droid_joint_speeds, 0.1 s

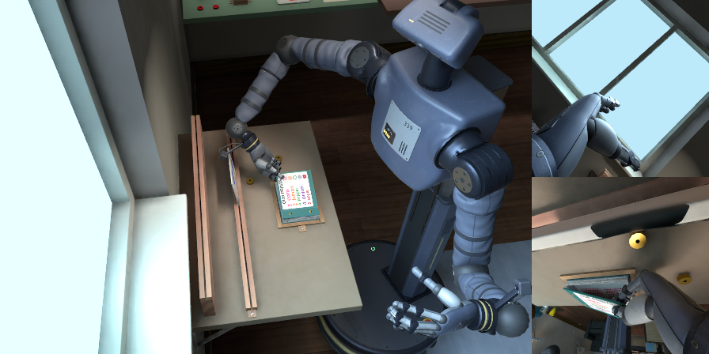R joints 41 68 -79 86 121 -75 71, 339 -281 68, -42 90 -9, -15 -17 -98, 0, tips 15 38 125, 23 51 126, 5 52 124, -10 43 56, -22 42 51. L joints -3 13 62 128 104 -70 37, 392 380 443, 48 -87 13, -83 -50 -26, 96, tips 15 12 123, 21 -106 124, 4 -106 125, -13 -107 122, -28 -104 102. Torso joints 783. Camera 826 687 1313, -27 -60 -75, -90 43 -2

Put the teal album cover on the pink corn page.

[0.00, 0.00, 0.00, 0.00, 0.00, 0.00, 0.00, 1.00, 0.000, 0.000, 0.000, 0.000, 0.000, 0.000, 0.000, 0.000, 0.000, 0.000, 0.000, 0.000, 0.000, 0.000, 0.000, 0.00, 0.00, 0.00, 0.00, 0.00, 0.00, 0.00, 0.00, 0.000, 0.000, 0.000, 0.000, 0.000, 0.000, 0.000, 0.000, 0.000, 0.000, 0.000, 0.000, 0.000, 0.000, 0.000, 0.000]
